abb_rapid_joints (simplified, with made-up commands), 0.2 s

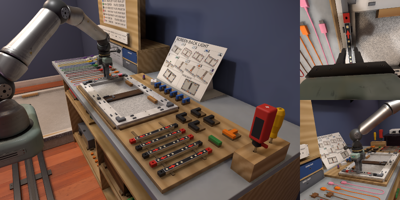R joints -31 49 6 73 -6 58 38, 564 361 62, 0 0 -100, 0 -100 0, 26. Torso joints 453. Camera 133 -839 502, 47 76 -44, 85 -53 0
MoveAbsJ [-30.8,49.0,6.5,73.3,-5.7,58.0,37.8], v10, fine, tool0;
g_MoveTo 25.7;
Set_torso [452.5];

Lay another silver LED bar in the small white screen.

MoveAbsJ [-28.9,45.6,6.6,76.5,-5.5,58.3,36.2], v200, fine, tool0;
